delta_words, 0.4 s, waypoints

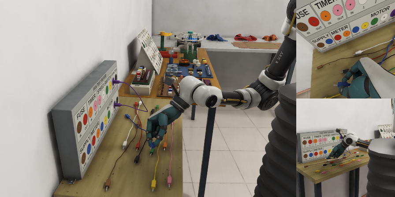R 18 455 648, -22 63 -75, -75 38 54, 2, tips 15 33 125, 16 57 126, 7 44 66, -10 42 59, -21 40 53. Base. Camera 532, 0 42 91, 100 0 0

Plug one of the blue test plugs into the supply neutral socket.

R left 39 down 4 near 12 tipnear 12 cw 22 tipright 10 close 2t500507498i501493498m500501500r500500500l500501500 B500500500
